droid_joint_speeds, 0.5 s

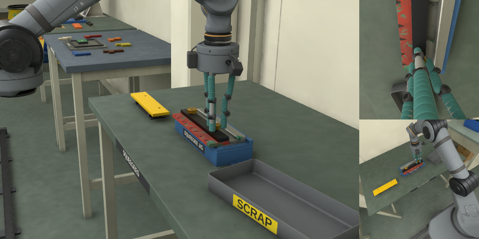R joints 27 -30 47 74 -19 68 -149, 651 -50 88, 0 0 -100, 73 68 0, 25. Torso joints 779. Base. Camera 181 -938 467, 36 86 -35, 92 -39 0

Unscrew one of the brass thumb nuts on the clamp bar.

[-0.15, 0.19, -0.03, 0.07, 0.01, -0.04, 2.03, 0.69, 0.000, 0.000, 0.000, 0.000]
